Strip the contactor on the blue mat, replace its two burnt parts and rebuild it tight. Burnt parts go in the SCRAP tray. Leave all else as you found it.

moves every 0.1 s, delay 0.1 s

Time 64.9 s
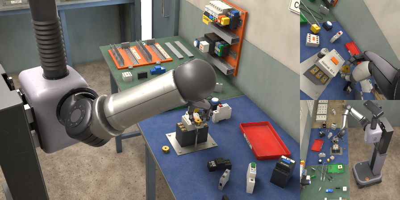C534 R542669467500600500595500532024t513521605i520556605m505558605r492534555e523586394

hold
hold
R490499510
R484499519
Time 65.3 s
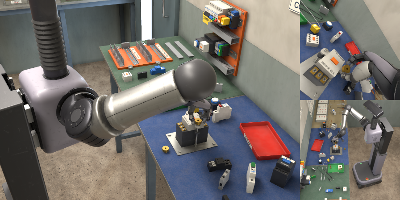C534 R542669467500600500595500532025t513521605i520558605m505558605r492534555e523586394

R490499523
R503499518
R513499505
R517499491
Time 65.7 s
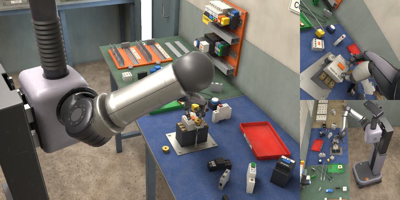C534 R539669474500600500595500532025t513521605i520558605m505558605r492534555e523585401

R516499478e501506474
R512499471e500507466
R506500469
R502501470t494505499
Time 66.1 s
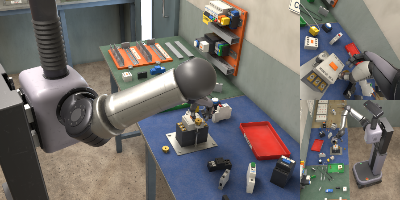C534 R544668469500600500595500532030t520516605i520558605m505558605r492534555e524587394

R493501481t495508498
R483499495t498503499
R479499511t499500500
R481499522
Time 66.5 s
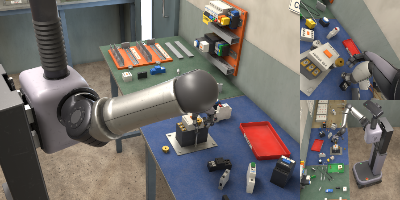C534 R543669460500600500595500532024t512522604i520558605m505558605r492534555e523588387

R486500530
R489500533t501500500
R496500529i499492499
R506499520i500498500m501494499
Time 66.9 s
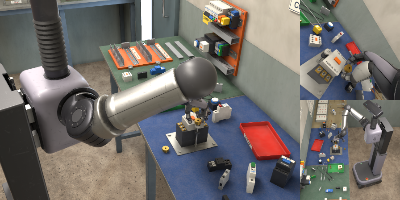C534 R539669469500600500595500532028t512521604i520559605m505563606r492534555e523585397

R515499505m500498500
R518500491
R516500478i500501500
R512499471e500508466
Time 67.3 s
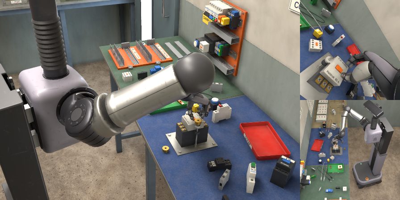C534 R542669473500600500595500532024t513521604i520557605m505558605r492534555e524586400

R506499469e498507465
R502500470t494505500
R493500482t496508499
R483500495t499502500
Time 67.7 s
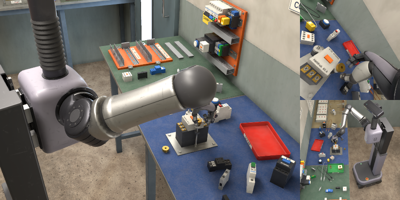C534 R545668462500600500595500532026t513519605i520558605m505558605r492534555e523588388

R479499511
R482499520
R494500520
R503501515i500493499
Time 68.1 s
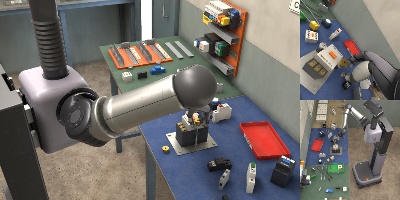C534 R540668463501600500595499532027t512521605i520564606m505558605r492534555e523587390

R506500508i499492499
Ri499495500
Ri500499500
Ri500501500
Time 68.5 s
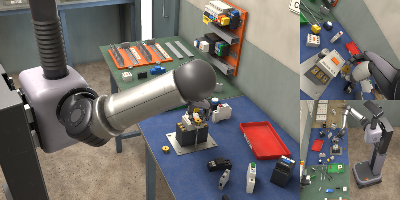C534 R541669467500600500595500532024t512521605i520556605m505558605r492534555e523586394

hold
Rt500505500i500496500m500496500
Rt500506500i500496500m500495500
Ri500496500m500495500
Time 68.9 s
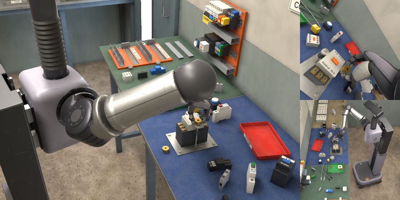C534 R541669467500600500595500532021t512522605i520555605m505556605r492534555e523586394

Rt501503499i500499500m500499499
Rt501509497i499497499m500497498r500500499
Rt502514496i499494498m500494497r500500497
Rt501515496i499493498
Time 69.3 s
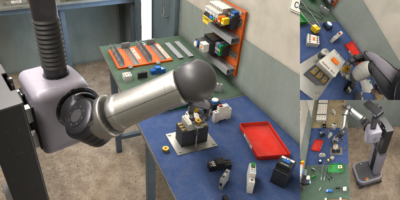C534 R541669467500600500595500532019t513524604i520555605m505555605r492534555e523586394

Rm500493498
Rr500500498
Rr500500498
Rr500500498
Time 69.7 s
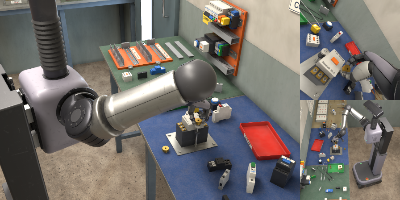C534 R541669467500600500595500532018t513524605i520554605m505554605r492534551e523586394

hold
Rr500500498
R499498500
R499496501
R499496501r500501499
R499496501
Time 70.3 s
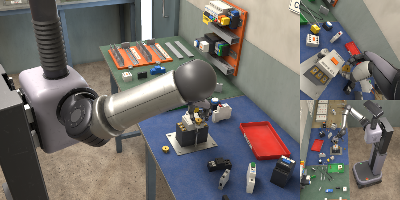C534 R542668467500600500595500532018t513524605i520554605m505555605r492534549e523586394

R499496500
R499496500r500501499
R499496501
R499495501
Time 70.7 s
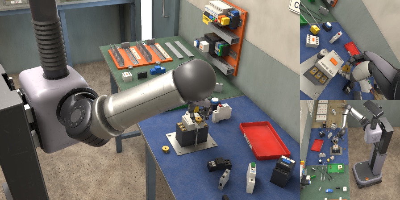C534 R542667467500600500595500532018t513524605i520554605m505555605r492535548e523586393

R499493501
R499492501
R499494500
hold
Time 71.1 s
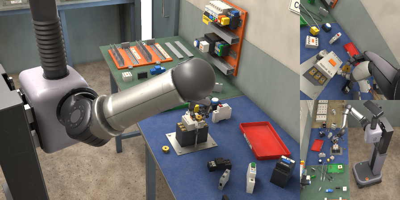C534 R542665467500600500595500532018t513524605i520554605m505555605r492535547e522585393

R499498501
hold
R499499501
R499499499
R503498492
R506498484
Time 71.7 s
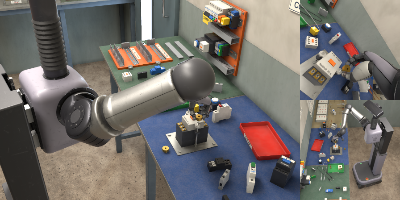C534 R542664467500600500595500532018t513524605i520554605m505555605r492535547e522585392

R509510479500500499500
R509525478499500499500e506517484
R509541478e510524490
R509551479e512528494
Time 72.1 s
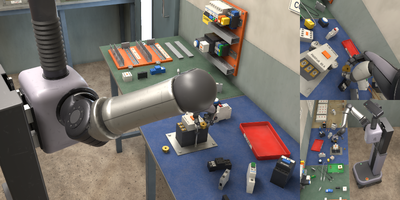C534 R545670459501600500595499532018t513524605i520554605m505555605r492535547e522588386

R508556482e513530500
R506555485500500499500e513531504
R503545491e511526507
R501532496e508519507
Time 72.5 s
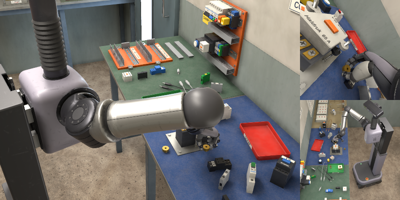C534 R548689453501600499595499532018t513524605i520554605m505555605r492535547e527598385

R499516500
R498506500
hold
hold
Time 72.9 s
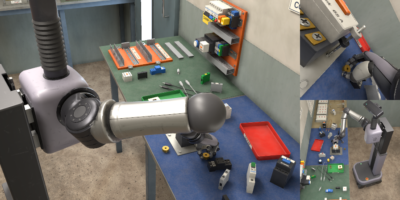C534 R548696452502600499595499532018t513524605i520554605m505555605r492535547e529603387

hold
Rt500511497i499495499m500495498r500501500
Rt500504499i500498499m500498499r500501500
Rt500499500i500501500m500501500r500499500
Rt500498500i500502500m500502500r500499500
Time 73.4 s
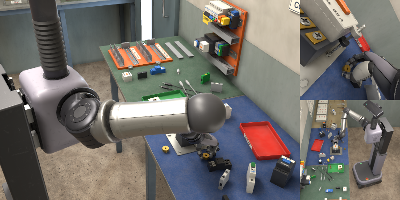C534 R548696452501600499595499532018t512524605i520555605m505555605r492536547e529603387

Rt500497500i500503500m500503500
Rt500496500i500504500m500504500
Rt500496500m500504500r500499504
hold
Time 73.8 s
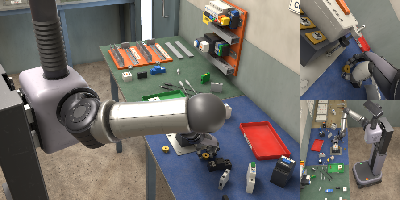C534 R548696452501600499595499532025t512521605i520558605m505558606r492535547e529603387

Ri500501500r500499505
Rr500500505
hold
hold
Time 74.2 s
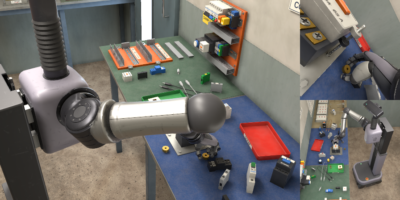C534 R548696452501600499595499532030t512518605i520560605m505561606r492534553e529603387

R499484502t500492500i500508500m500507500
R498467504t500484500i500516500m500516500
R495450511t500479500i500521500m500521500
R492442518e487469498
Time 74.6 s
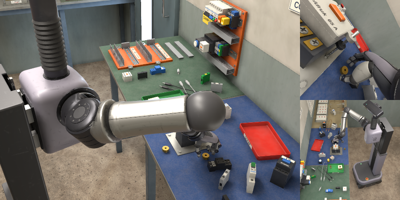C534 R548691453501600499595499532044t512511605i520568606m505568606r492534555e528600386

R490440524e487469503
R488445526500500501500
R486460531i500501500
R485477536
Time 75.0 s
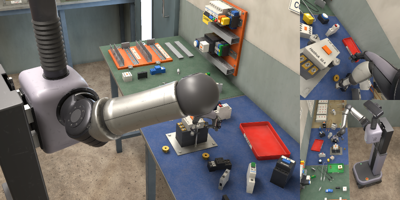C534 R545670460501600499595499532075t512495605i520583605m505583606r492534555e523589387

R484493540500500501500
R483501539
R488503528
R493502514501500500500
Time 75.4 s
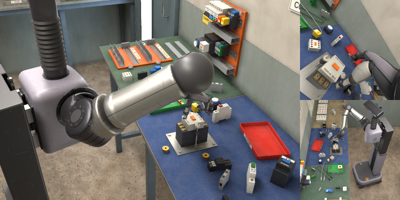C534 R540665473500600499595500532075t512495605i520583605m505583606r492534555e522584400

hold
hold
hold
R499510500
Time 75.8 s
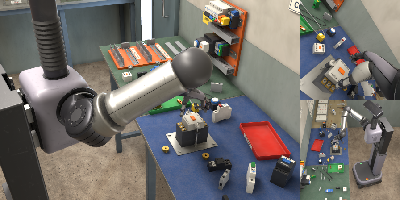C534 R538666476500600500595500532075t512495605i520583605m505583606r492534555e523584403

R499520500
R499525499
R500522500
R499514500
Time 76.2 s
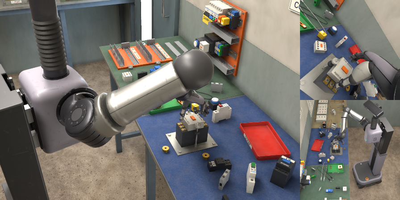C534 R538671476500600500595500532075t512495605i520583605m505583606r492534555e524586405

hold
R499501500
hold
hold
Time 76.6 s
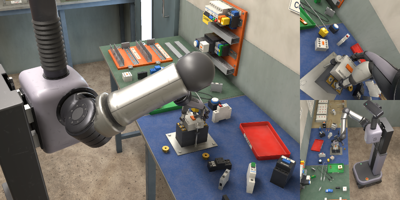C534 R538675476500600500595500532075t512495605i520583605m505583606r492534555e525588407

Rt501504500i500496500m500496500
hold
Rt500504500i500496500m500496500
Rt500503500i500496500m500496500
Rt500504500i500496500m500496500
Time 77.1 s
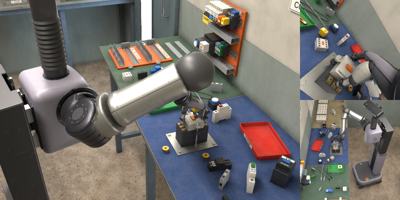C534 R538675476500600500595500532067t513500605i520579606m505579606r492534555e525588407

Ri500496500m500495500
Rt500503500i500496500m500495500
Rt500501500i500496500m500495500
Rt500503500i500499500m500499499
Rt500512500i499496500m500495499r500500499
Rt501521499i499492500m500491499r500500497
Rt501522499i499490500m500490499
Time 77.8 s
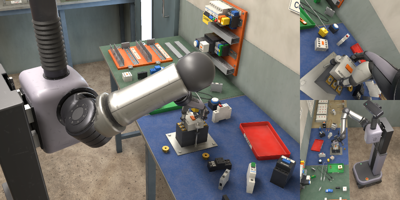C534 R538675476500600500595500532059t513503605i520574605m505574605r492534555e525588407

Rt501522498i499488500m500488499
Rm500488498r500500498
Rr500500498
Rr500500498
hold
Rr500500498
R499492501
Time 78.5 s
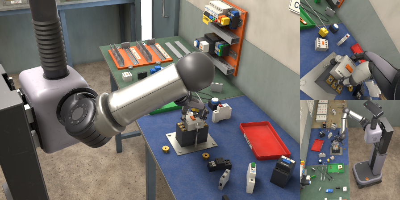C534 R538675476500600500595500532057t513504605i520574606m505574605r492534550e525588407

R499480501e497493491
R502469501i500489499r500501498
R507464503
R519472507
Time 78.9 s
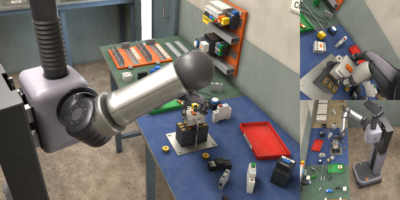C534 R539668476500600500595500532057t513504605i520573605m505573605r492535548e524586404

R533489512
R544509516
R549525517
R549535517
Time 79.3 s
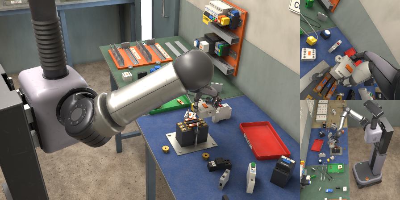C534 R551666481500600500595500532057t513504605i520573605m505573605r492535547e524586405

R547541516
R541546514
R534550512
R523548508
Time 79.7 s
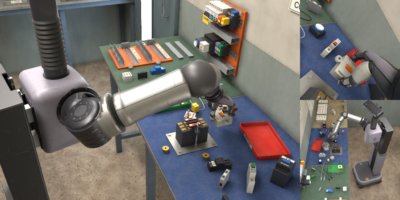C534 R568681486499600500595501532057t513504605i520573605m505573605r492535547e528597414

R511538505
R503525502
hold
hold
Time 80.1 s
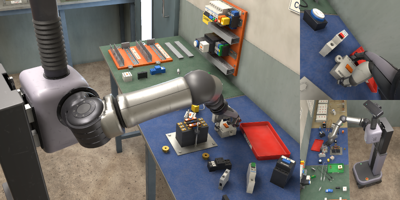C534 R573694488500600500595500532057t513504605i520573605m505573605r492535547e530607421

hold
hold
R498499500t500511500i500495500m500494500
Rt501500500i500499500m500499500
Rt500499500i500502500m500501500
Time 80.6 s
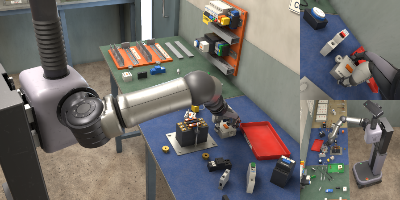C534 R573694488500600500595500532057t513504605i520573605m506574605r492535547e530608421

R499499500t500498500i500503500m500503500
Rt500497500i500504500m500504500
Rt500496500i500505500m500505500r500499502
Rt500497500r500499504
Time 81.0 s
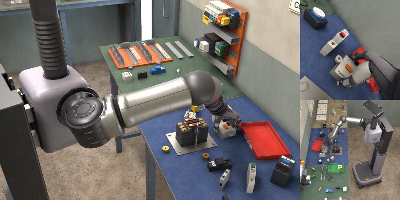C534 R573694488500600500595500532063t513501605i521577605m506577605r492535547e530608421

Rt500499500r500500505
Rr500499505
Rr500499504
hold
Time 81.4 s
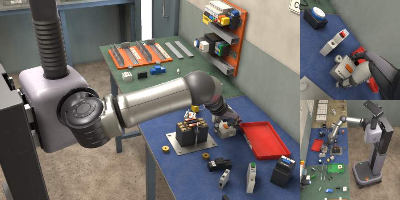C534 R573694488500600500595500532069t513498605i521580605m506580605r492534552e530608421

Rr500500502
Ri499500500
hold
R499496500
R499489500e501498495
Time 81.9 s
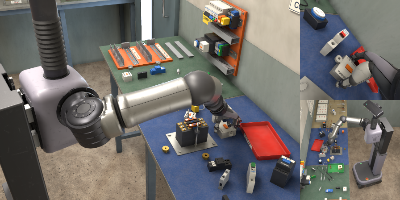C534 R573694488500600500595500532069t513498605i520580605m506580605r492534555e530608421

R499483500e500493494
R499481500e499490494
R499484500e499492496
hold
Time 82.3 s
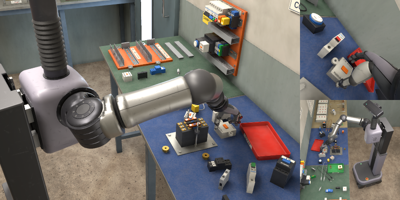C534 R573689488500600500595500532069t513498605i520580605m506580605r492534555e530606419

R498495501
hold
hold
hold
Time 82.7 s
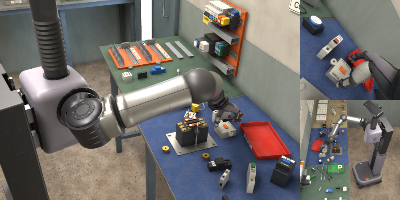C534 R573687488500600500595500532069t513498605i520580605m506580605r492534555e530604418

Ri500501500
R499500500t500498500i499503500m499488498
Rt500495500i496506500m498467485
Rt500493499i494507499m499461469
Rt500494499i495505499m501473464
Rt500496499i497502499m501488476
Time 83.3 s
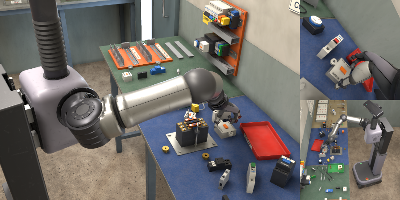C534 R573688488500600500595500532062t513493604i516587605m504548590r492534555e530604418

hold
Rm500498494
hold
R496492500t500508501i500491501m500500497
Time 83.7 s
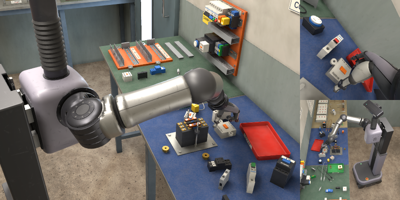C534 R573688488500600500595500532060t513490603i513588604m505536566r492534555e530605418

R490481499t500512501i500488501
R481469497t500513501i500488500
R471460494t500510500
R461459492t500505500i500499499
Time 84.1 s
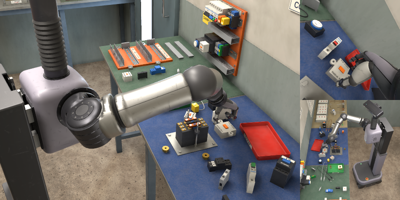C534 R570682487500600500595500532043t513500605i513575606m505536563r492534555e529600416

R453465490t500504500i500498500
R448473489t500510500i500490500m500500498r500500499
R446480489t500504500i500495500m500500499r499500500
R449488490t500499500i500502500m501500500
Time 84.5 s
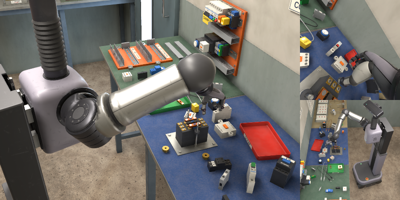C534 R555670484500600500595500532033t513508605i513570605m505536562r492534555e525589410

R455499491m500500501e496492497
R467505494
R482505497r501500500
hold
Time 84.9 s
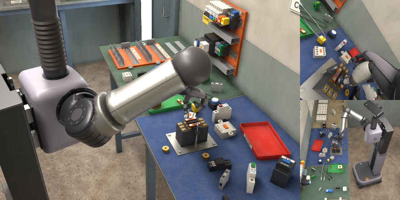C534 R539668480500600500595500532034t513507605i513572605m505536562r491534555e523585408

hold
hold
R499509501
R499518501
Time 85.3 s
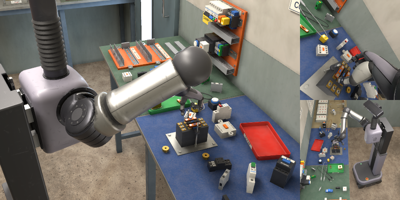C534 R537668480500600500595500532035t513507605i513572605m505536562r492534555e523585408

R499523501
R499520501
R498512500
R498505500
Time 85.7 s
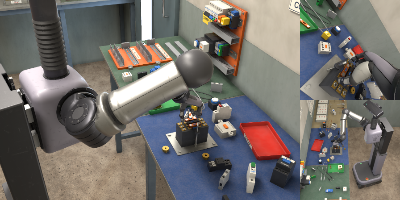C534 R537676480500600500595500532035t513507605i513572605m505536562r492534555e525588411

hold
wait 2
Rt500505500i500495500
hold
Ri500495500
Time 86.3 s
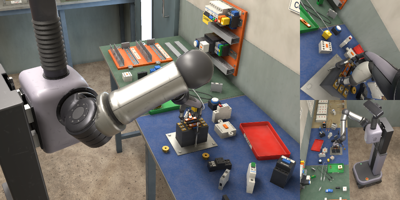C534 R537677480500600500595500532033t513508605i513571605m505536562r492534555e525589412

Rt500504500i500495500
Rt500504500i500495500
Rt500499500i500499500
Rt500504499i500495499m500500499
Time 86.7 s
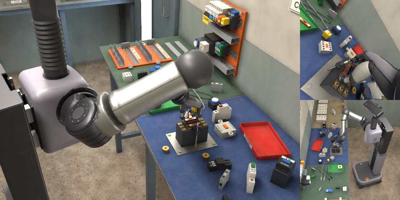C534 R537677480500600500595500532027t513512605i513566606m505536562r492534555e525589412

Rt500510499i500490499m500500497r500500498
Rt501513498i501488498
Rm500500497r500500497
Rt501514498i502486498m500500497
